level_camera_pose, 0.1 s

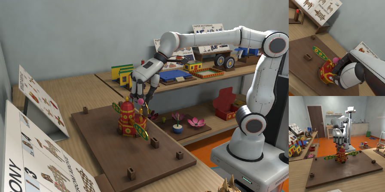R -2 393 915, -9 100 4, -83 -5 -55, 0, tips 21 55 176, 33 75 177, 8 73 178, -15 61 79, -31 59 72. Base. Camera 542, 0 37 93, 100 0 0
R500598479491600504417495445000t500500500i500500500m500500500r500500500l500500500 B500500500

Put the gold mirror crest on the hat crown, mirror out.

R500599479491600504417495445000t501517494i499492497m499491495r500501500l501500500
